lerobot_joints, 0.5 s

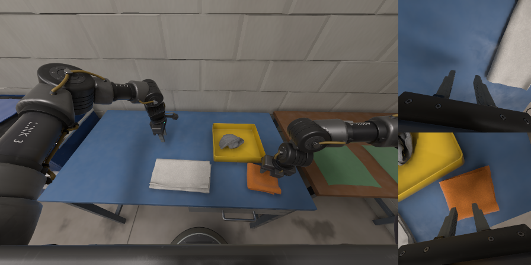R joints 90 50 -111 133 -73 -25 8, 399 -312 944, 18 -1 -98, -28 -96 -4, 32. L joints 97 15 -124 74 -61 15 60, 608 196 950, -1 0 -100, -100 1 1, 40. Torso joints 822. Base. Head 0 48. Camera 128 -3 1516, 67 0 -74, 0 -100 0
{"right_j1.pos": 89.6, "right_j2.pos": 49.9, "right_j3.pos": -111.2, "right_j4.pos": 133.3, "right_j5.pos": -73.1, "right_j6.pos": -24.8, "right_j7.pos": 7.6, "right_grip.pos": 29, "left_j1.pos": 96.7, "left_j2.pos": 15.4, "left_j3.pos": -123.5, "left_j4.pos": 73.7, "left_j5.pos": -61.0, "left_j6.pos": 15.1, "left_j7.pos": 59.5, "left_grip.pos": 36, "t1.pos": 821.6, "forward.pos": 0.0, "left.pos": 0.0, "turn_left.pos": 0.0, "pan.pos": -0.1, "tilt.pos": 48.0}

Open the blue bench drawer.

{"right_j1.pos": 89.7, "right_j2.pos": 49.8, "right_j3.pos": -111.3, "right_j4.pos": 133.9, "right_j5.pos": -73.4, "right_j6.pos": -25.1, "right_j7.pos": 8.3, "right_grip.pos": 29, "left_j1.pos": 96.9, "left_j2.pos": 15.8, "left_j3.pos": -123.3, "left_j4.pos": 74.7, "left_j5.pos": -61.0, "left_j6.pos": 14.7, "left_j7.pos": 59.9, "left_grip.pos": 36, "t1.pos": 821.6, "forward.pos": -73.6, "left.pos": 0.0, "turn_left.pos": -0.1, "pan.pos": -0.1, "tilt.pos": 48.0}
